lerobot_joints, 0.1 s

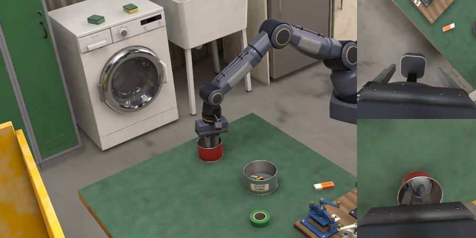R joints 33 46 -17 59 -3 56 -79, 485 -612 25, 7 -7 -100, 59 -80 10, 18. L joints -39 36 -1 76 -15 82 42, 445 -29 252, 0 0 -100, 0 -100 0, 110. Torso joints 530. Camera 2040 -41 1177, -78 -35 -52, -33 94 -12
{"right_j1.pos": 33.4, "right_j2.pos": 46.3, "right_j3.pos": -16.8, "right_j4.pos": 58.7, "right_j5.pos": -2.8, "right_j6.pos": 56.4, "right_j7.pos": -79.3, "right_grip.pos": 16, "left_j1.pos": -39.1, "left_j2.pos": 35.6, "left_j3.pos": -1.2, "left_j4.pos": 75.7, "left_j5.pos": -15.1, "left_j6.pos": 81.7, "left_j7.pos": 41.9, "left_grip.pos": 100, "t1.pos": 530.1}

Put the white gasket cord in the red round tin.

{"right_j1.pos": 33.1, "right_j2.pos": 45.6, "right_j3.pos": -16.8, "right_j4.pos": 58.9, "right_j5.pos": -2.9, "right_j6.pos": 56.9, "right_j7.pos": -79.2, "right_grip.pos": 16, "left_j1.pos": -39.1, "left_j2.pos": 35.6, "left_j3.pos": -1.2, "left_j4.pos": 75.7, "left_j5.pos": -15.1, "left_j6.pos": 81.6, "left_j7.pos": 41.9, "left_grip.pos": 100, "t1.pos": 530.1}
